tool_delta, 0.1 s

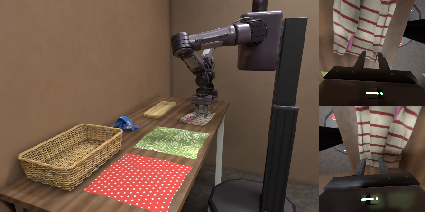R 298 442 1400, 0 100 0, -92 0 39, 37. L 233 441 1262, 0 100 0, 92 0 -39, 37. Base. Camera 489, -1 29 96, 100 3 0

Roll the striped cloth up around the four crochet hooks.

R500500502500500500500 L500500502500500500500 B500500500
